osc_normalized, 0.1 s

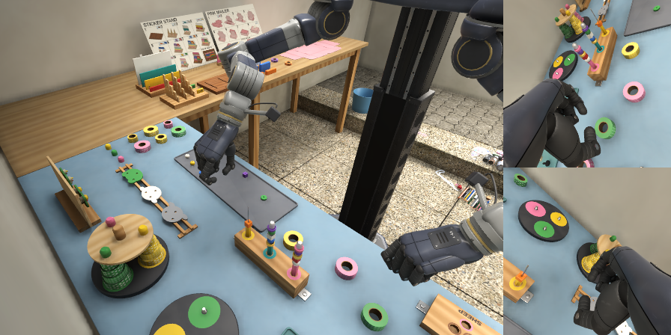R 597 -97 981, 3 1 -100, 99 15 3, 12, tips 17 28 106, 17 66 108, 6 43 74, -10 40 66, -22 39 59. L 471 320 942, 1 -2 -100, -66 75 -2, 11, tips 18 -29 106, 17 -65 108, 7 -44 74, -10 -40 66, -22 -39 60. Base. Camera 907 356 1444, -53 -58 -62, -74 67 0

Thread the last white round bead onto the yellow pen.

[-0.017, -0.150, -0.012, -0.001, -0.001, 0.030, 0.74, 0.000, 0.000, 0.000, 0.000, 0.000, 0.000, 0.000, 0.000, 0.000, 0.000, 0.000, 0.000, 0.000, 0.000, 0.000, 0.000, -0.002, 0.001, 0.000, 0.000, 0.000, 0.77, 0.000, 0.000, 0.000, 0.000, 0.000, 0.000, 0.000, 0.000, 0.000, 0.000, 0.000, 0.000, 0.000, 0.000, 0.000, 0.000, 0.000, 0.000]
